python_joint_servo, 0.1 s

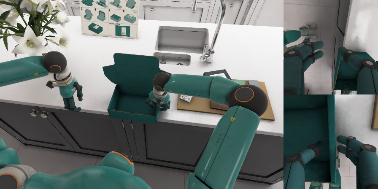R joints 116 54 -107 103 -79 57 -21, 494 -112 51, 17 8 -98, -2 -100 -9, 26, tips 0 -22 145, 12 21 147, -12 21 147. L joints 113 78 -83 118 -67 89 63, 385 215 177, 0 0 -100, 100 0 0, 30, tips 0 24 145, 12 -22 146, -12 -23 146. Torso joints 476. Base. Camera -15 -153 824, 59 13 -80, 16 -99 -5
right.servo_j([2.022, 0.946, -1.869, 1.801, -1.386, 0.988, -0.361])
right.gripper.move(0.026)
right.move_thumb(0.000, -0.022, 0.145)
right.move_index(0.012, 0.021, 0.147)
right.move_middle(-0.012, 0.021, 0.147)
left.servo_j([1.977, 1.367, -1.443, 2.054, -1.165, 1.546, 1.093])
left.gripper.move(0.030)
left.move_thumb(0.000, 0.024, 0.145)
left.move_index(0.012, -0.022, 0.146)
left.move_middle(-0.012, -0.023, 0.146)
torso.move(0.476)
base.move(0.000, 0.000, 0.000)

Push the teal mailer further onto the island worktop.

right.gripper.move(0.017)
right.move_thumb(0.000, -0.017, 0.145)
right.move_index(0.012, 0.016, 0.147)
right.move_middle(-0.012, 0.016, 0.147)
left.servo_j([1.976, 1.368, -1.443, 2.058, -1.168, 1.543, 1.094])
left.move_index(0.012, -0.023, 0.146)
